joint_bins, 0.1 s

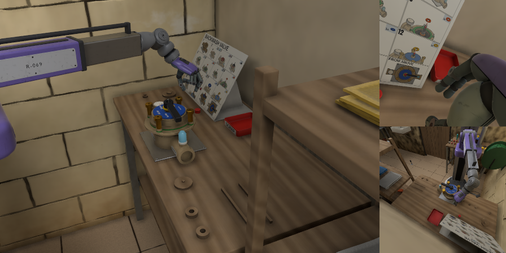R joints -8 86 200 -32 -65 60, 813 24 154, 0 0 -100, 72 -69 0, 36, tips 15 22 122, 24 73 123, 6 73 122, -9 31 78, -18 32 70. Torso joints 702. Base. Camera 106 -1050 694, 48 73 -49, 83 -56 -4

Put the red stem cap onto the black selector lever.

124 124 147 123 122 143 98 128 128 128 128 128 128 128 128 128 128 128 128 128 128 128 128 128 128 128
